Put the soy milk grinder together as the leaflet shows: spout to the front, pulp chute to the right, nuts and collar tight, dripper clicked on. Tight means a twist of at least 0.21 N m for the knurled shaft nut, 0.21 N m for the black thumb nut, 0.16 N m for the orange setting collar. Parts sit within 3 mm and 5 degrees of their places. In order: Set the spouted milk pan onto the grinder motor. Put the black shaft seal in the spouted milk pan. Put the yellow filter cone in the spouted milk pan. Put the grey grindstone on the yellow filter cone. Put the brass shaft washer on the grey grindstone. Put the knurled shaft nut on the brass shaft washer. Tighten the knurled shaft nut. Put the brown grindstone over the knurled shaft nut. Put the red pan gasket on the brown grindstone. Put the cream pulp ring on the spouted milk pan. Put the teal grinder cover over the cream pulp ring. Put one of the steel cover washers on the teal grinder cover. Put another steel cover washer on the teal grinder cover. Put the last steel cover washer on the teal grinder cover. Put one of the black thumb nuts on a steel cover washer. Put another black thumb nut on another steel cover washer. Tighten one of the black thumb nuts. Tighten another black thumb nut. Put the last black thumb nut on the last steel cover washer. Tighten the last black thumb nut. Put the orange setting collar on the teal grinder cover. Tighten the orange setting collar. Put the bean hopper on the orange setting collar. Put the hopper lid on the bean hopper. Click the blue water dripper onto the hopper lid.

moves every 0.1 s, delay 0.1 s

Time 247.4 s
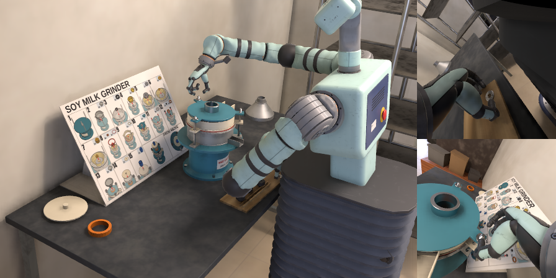C527 R499675683513597480416500446020t514517591i514562592m505536562e585640705 L578739645500600500457500410019t514483591i514438591m505463562e531694561

hold
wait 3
Lt500496500i500505501
L500500499
hold
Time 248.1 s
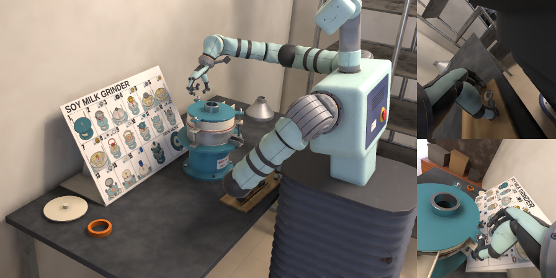C527 R499675683513597480416500446020t514517591i514562592m505536562e585640705 L578740645500600500457500410015t514480591i514442591m505463562e531694561

Lt500497500i500505500
Li500505500
Lt500498500
Lt501497500i501505501
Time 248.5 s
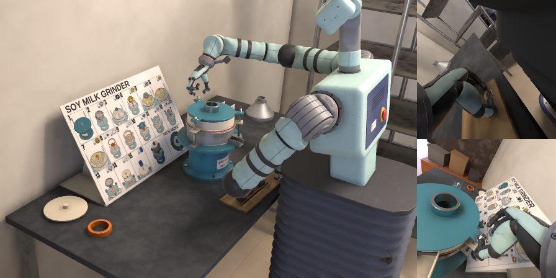C527 R499675683513597480416500446020t514517591i514562592m505536562e585640705 L578740645500600500457500410010t514477591i515446591m505463562e531694561

hold
Lt500500499i500501499
Lt500497498i500503498m500500499
Lm500500497
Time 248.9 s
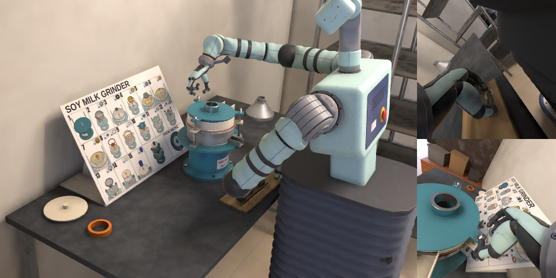C527 R499675683513597480416500446020t514517591i514562592m505536562e585640705 L578740645500600500457500410009t514477590i515448591m505463562e531694561

Lt501496499i501504499
Lt500496499m500500497
Lm500500498
Lm500500498
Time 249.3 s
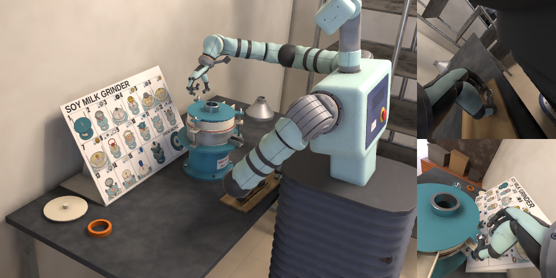C527 R499675683513597480416500446020t514517591i514562592m505536562e585640705 L578740645500600500457500410009t514476591i515447591m505463558e531694561

L501496499
L501492499
L500492500
L500495500t501494498i501506498m500500499
